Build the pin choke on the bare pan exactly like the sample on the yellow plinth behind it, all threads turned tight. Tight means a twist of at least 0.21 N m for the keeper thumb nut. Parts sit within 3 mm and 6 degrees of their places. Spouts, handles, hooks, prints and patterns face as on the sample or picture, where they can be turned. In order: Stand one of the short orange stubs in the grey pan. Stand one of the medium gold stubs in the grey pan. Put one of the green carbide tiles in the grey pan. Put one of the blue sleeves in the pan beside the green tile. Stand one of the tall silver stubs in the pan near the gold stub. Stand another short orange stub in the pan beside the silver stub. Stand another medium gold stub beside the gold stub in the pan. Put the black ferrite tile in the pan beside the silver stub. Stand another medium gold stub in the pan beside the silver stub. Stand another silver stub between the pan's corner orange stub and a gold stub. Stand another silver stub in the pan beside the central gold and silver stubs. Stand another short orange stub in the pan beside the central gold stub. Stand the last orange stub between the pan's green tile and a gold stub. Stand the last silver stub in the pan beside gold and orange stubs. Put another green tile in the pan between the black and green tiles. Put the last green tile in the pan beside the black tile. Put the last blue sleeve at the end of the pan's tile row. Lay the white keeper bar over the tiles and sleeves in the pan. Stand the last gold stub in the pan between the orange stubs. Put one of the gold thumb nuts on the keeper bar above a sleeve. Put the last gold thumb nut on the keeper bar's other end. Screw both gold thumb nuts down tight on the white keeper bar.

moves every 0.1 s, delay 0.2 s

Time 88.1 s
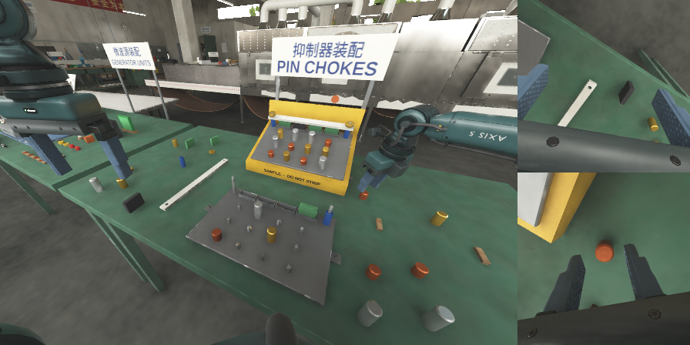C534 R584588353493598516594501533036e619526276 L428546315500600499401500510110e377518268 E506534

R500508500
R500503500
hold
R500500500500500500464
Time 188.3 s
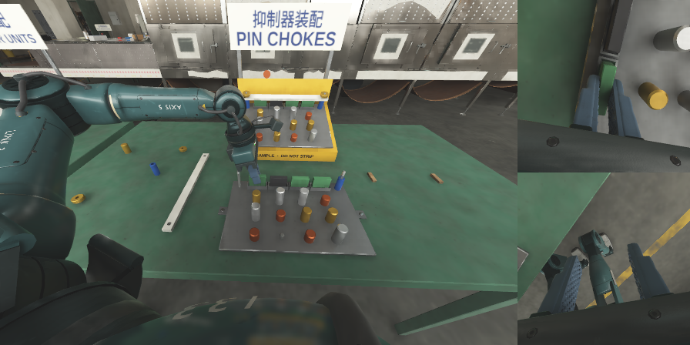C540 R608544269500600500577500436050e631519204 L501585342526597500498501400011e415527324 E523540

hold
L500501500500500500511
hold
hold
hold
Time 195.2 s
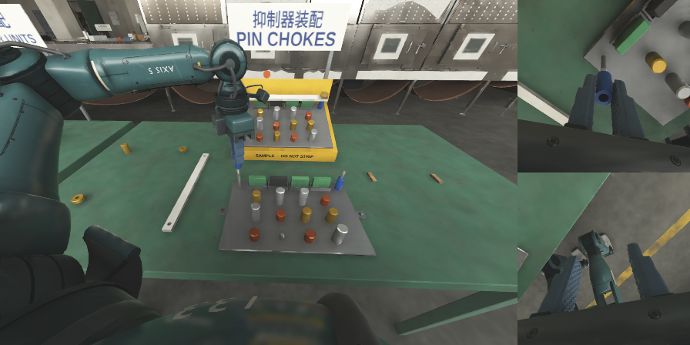C540 R608544269500600500577500436050e631519204 L488568343501600500548500412017e416518322 E523540

L500505500
L500505500
L500505500
L500506500
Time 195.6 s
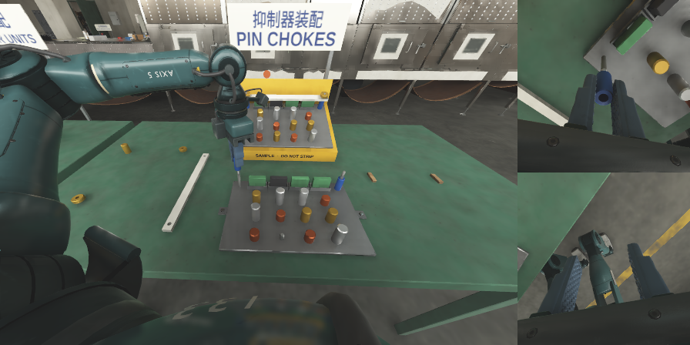C540 R608544269500600500577500436050e631519204 L488570342501600501548500412017e416519322 E523540

L500506500
L500505500
L500505500
L500506500
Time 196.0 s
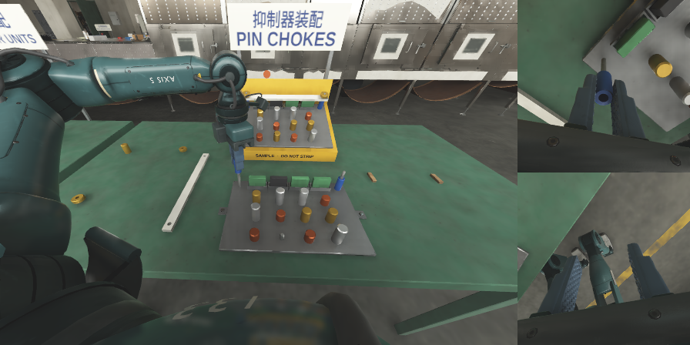C540 R608544269500600500577500436050e631519204 L488572342501600501548501412017e416520323 E523540

L500506500
L500505500
L500505500e499498499
L500506500
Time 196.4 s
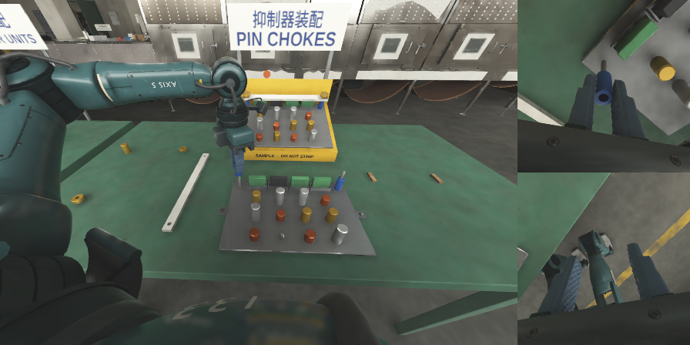C540 R608544269500600500577500436050e631519204 L488575342501600501547500412017e416521323 E523540

L500506500
L500506500
L500505500
L500505500
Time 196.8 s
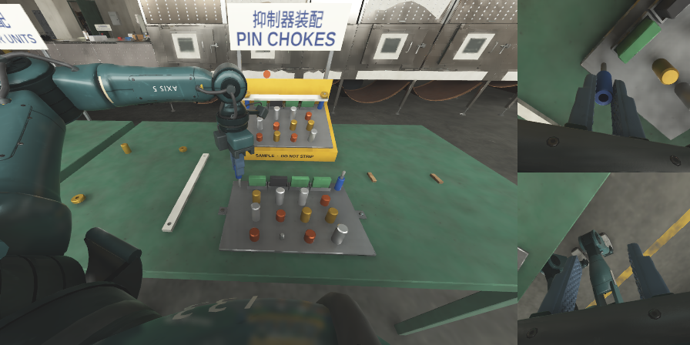C540 R608544269500600500577500436050e631519204 L488577342501600501547501412017e416521323 E523540

L500506500
L500506500
L500506500
L500505500
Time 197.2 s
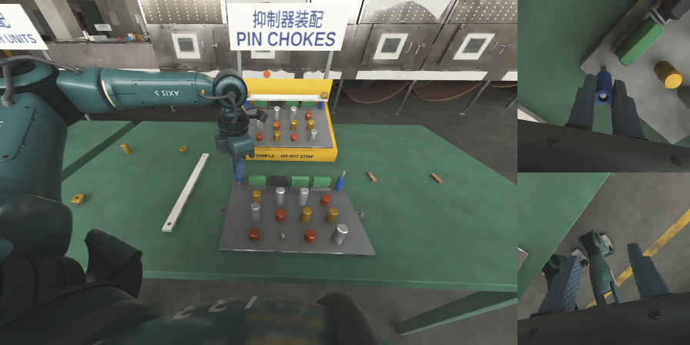C540 R608544269500600500577500436050e631519204 L488580342500600501548500412017e416522323 E523540

L500505500
L500505500
L500506500
L500506500
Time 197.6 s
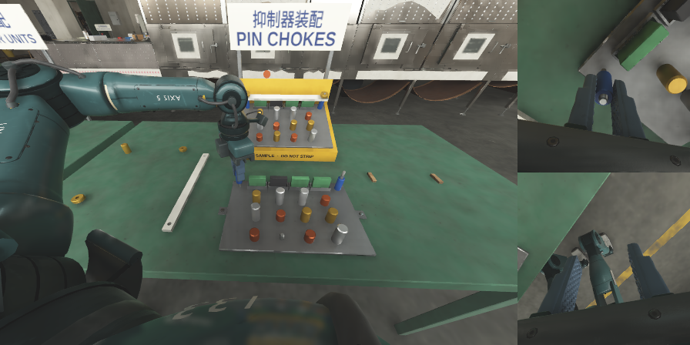C540 R608544269500600500577500436050e631519204 L488582342500600501548501412017e416523323 E523540

L500505500
L500505500
L500505500
L500503500
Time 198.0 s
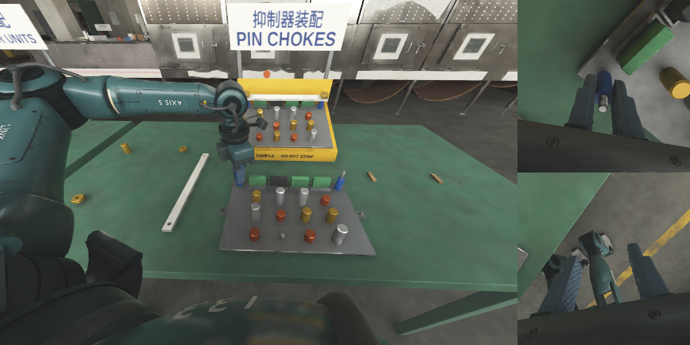C540 R608544269500600500577500436050e631519204 L488585342500600501548501412017e416524324 E523540

hold
hold
L500500500501500499511
hold
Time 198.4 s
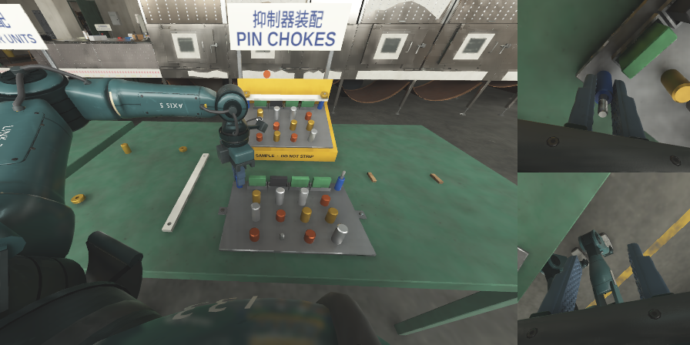C540 R608544269500600500577500436050e631519204 L488586342501600501548501412017e416525324 E523540

L500500500500500500500
hold
L500496500
L500485500
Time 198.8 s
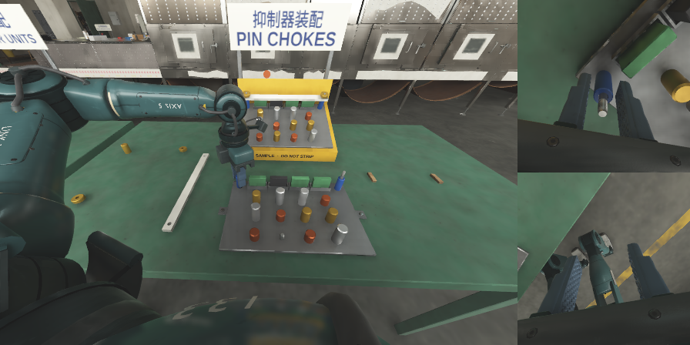C540 R608544269500600500577500436050e631519204 L488586342501600501548501412028e415525324 E523540

L499473501500499500500
L497466501500493500500
L492465500500487500500
L486472501500484500500e491489491
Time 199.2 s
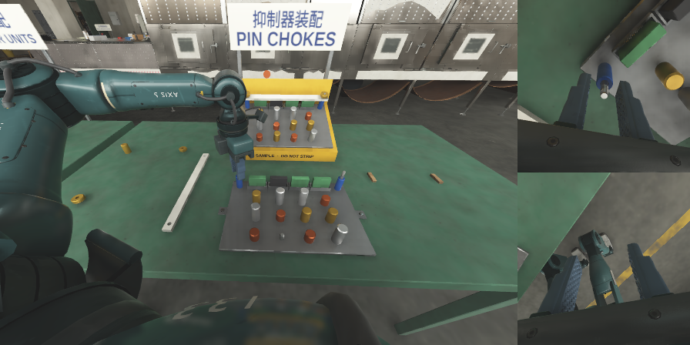C540 R608544269500600500577500436050e631519204 L487575343501600502551501414028e415521322 E523540

L481481502500482500500
L477489502500481500500
L475495502499481501516
L475500503499481501500
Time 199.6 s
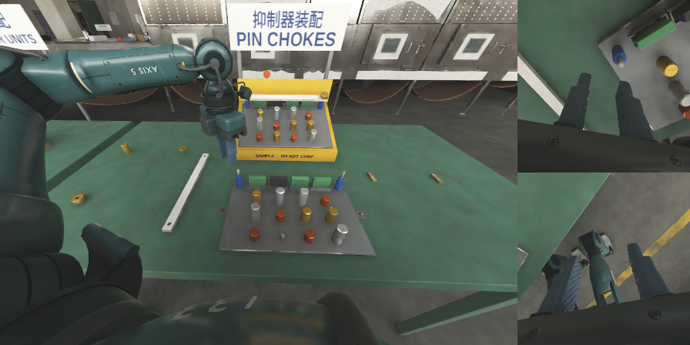C540 R608544269500600500577500436050e631519204 L478566343501600502575500434028e409519318 E523540

L476504503500481500500
L476506502501481500500
L475507502500481500500
L475508503500481500500
